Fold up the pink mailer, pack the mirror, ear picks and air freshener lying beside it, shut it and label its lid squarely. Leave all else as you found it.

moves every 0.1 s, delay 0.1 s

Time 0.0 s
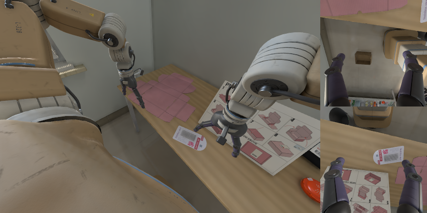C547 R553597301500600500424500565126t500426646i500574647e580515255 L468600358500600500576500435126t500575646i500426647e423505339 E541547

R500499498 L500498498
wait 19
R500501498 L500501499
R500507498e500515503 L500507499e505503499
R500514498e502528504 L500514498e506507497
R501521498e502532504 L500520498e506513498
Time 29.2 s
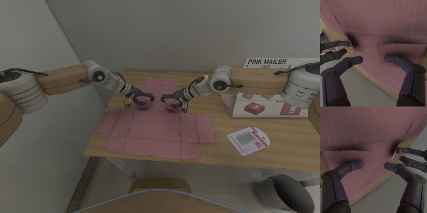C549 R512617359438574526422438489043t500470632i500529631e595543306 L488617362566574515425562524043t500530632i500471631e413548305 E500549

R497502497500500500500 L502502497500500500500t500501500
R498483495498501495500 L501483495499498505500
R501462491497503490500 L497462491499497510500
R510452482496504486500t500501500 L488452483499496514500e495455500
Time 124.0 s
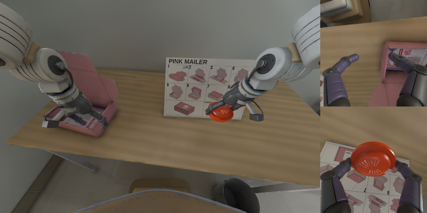C549 R563587324495597525402500482085t500447646i500548647e614503286 L441589308500600500401500517063t500540640i500460641e395503285 E500549

hold
R500499499
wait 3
B500501500
B500502499
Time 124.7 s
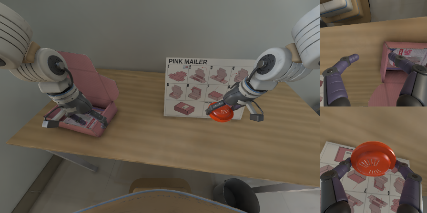C549 R563587324495597525402500482085t500447646i500548647e613503286 L441589308500600500401500517063t500540640i500460641e394503285 E500549

R499498499 B501504499
B501505499
B501507498
B501508498
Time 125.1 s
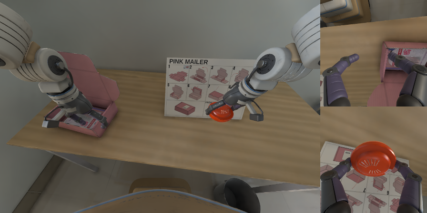C549 R563587324495597525402500482085t500447646i500548647e613503286 L441589308500600500401500517063t500540640i500460641e394503285 E500549

B501509498
B501509498
B501509498
B501510498
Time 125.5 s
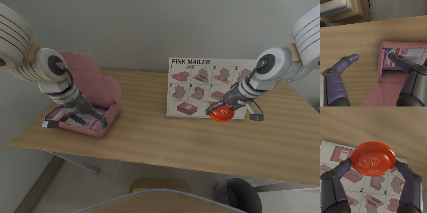C549 R563587324495597525402500482085t500447646i500548647e613503286 L441589308500600500401500517063t500540640i500460641e394503286 E500549

B501510497
B501510497
B501509498
B501508498
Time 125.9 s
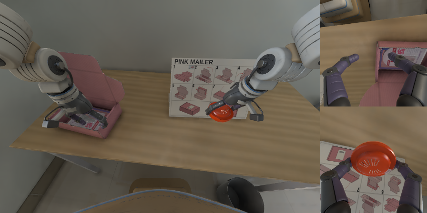C549 R563587324495597525402500482085t500447646i500548647e613503286 L441589308500600500401500517063t500540640i500460641e394503285 E500549

B501507498
B501505499
B501504499
hold
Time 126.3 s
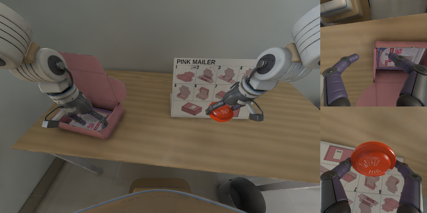C549 R563587324495597525402500482085t500447646i500548647e614503286 L441589308500600500401500517063t500540640i500460641e395503285 E500549

hold
B500501500
B500503500
B500504499
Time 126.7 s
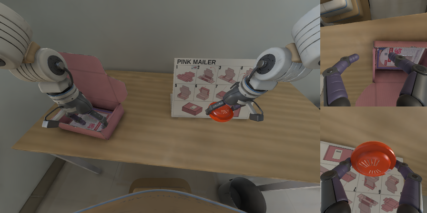C549 R563587324495597525402500482085t500447646i500548647e613503286 L441589308500600500401500517063t500540640i500460641e394503285 E500549

B501505499
B501507498
B501508498
B501508498
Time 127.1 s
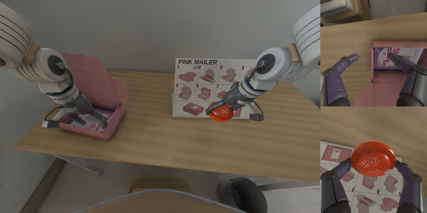C549 R563587324495597525402500482085t500447646i500548647e613503286 L441589308500600500401500517063t500540640i500460641e394503285 E500549

B501509498
B501510497
B502510497
B502510498
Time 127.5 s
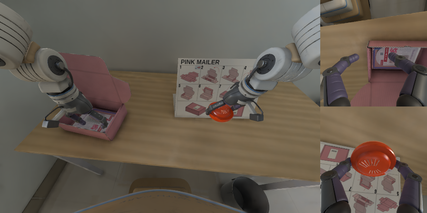C549 R563587324495597525402500482085t500447646i500548647e613503286 L441589308500600500401500517063t500540640i500460641e394503286 E500549

B501510498
B501509498
B501508498
B501507498
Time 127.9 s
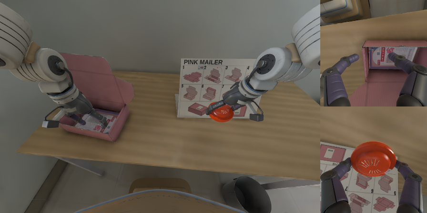C549 R563587324495597525402500482085t500447646i500548647e614503286 L441589308500600500401500517063t500540640i500460641e395503285 E500549

B501506498
B500505499
B500503500
hold
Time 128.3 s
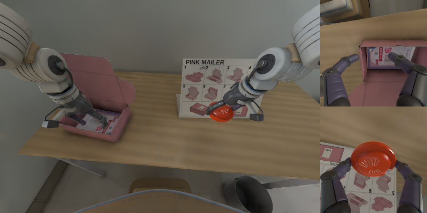C549 R563587324495597525402500482085t500447646i500548647e614503286 L441589308500600500401500517063t500540640i500460641e395503285 E500549

B500501500
B500502499
B501503499
B501505499
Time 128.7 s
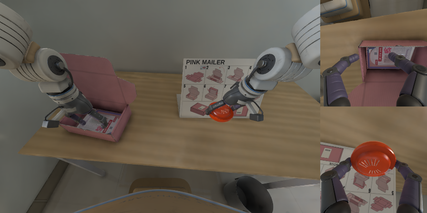C549 R563587324495597525402500482085t500447646i500548647e613503286 L441589308500600500401500517063t500540640i500460641e394503286 E500549

B501506498
B501507498
B501509498
B501510498
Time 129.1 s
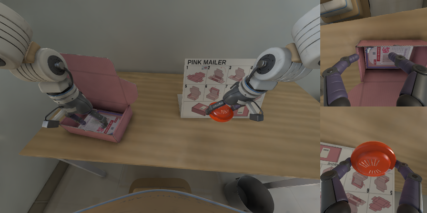C549 R563587324495597525402500482085t500447646i500548647e613503286 L441589308500600500401500517063t500540640i500460641e395503285 E500549

B501510498
B501510497
B501510497
B501509498
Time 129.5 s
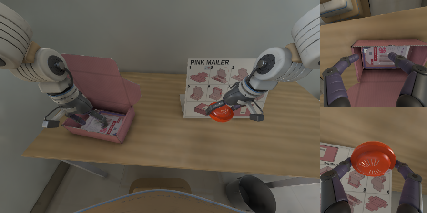C549 R563587324495597525402500482085t500447646i500548647e614503286 L441589308500600500401500517063t500540640i500460641e395503285 E500549

B501509498
B501509498
B501508498
B501506498
